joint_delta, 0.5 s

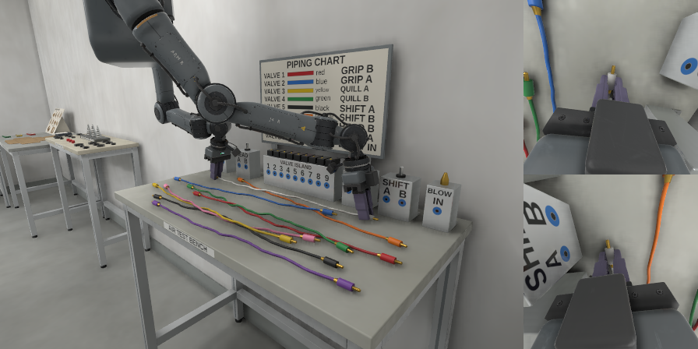R joints 30 7 1 49 14 -69 35, 610 -380 15, 15 -19 -97, -79 -62 0, 14. L joints -5 22 -57 107 39 -104 145, 222 125 15, -15 20 -97, 80 60 0, 13. Torso joints 606. Base. Camera 215 -1103 344, 15 95 -26, 99 -16 -3

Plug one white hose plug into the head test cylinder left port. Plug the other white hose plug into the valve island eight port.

R450513518632456431433487 L463551521647524517479487 B500500500
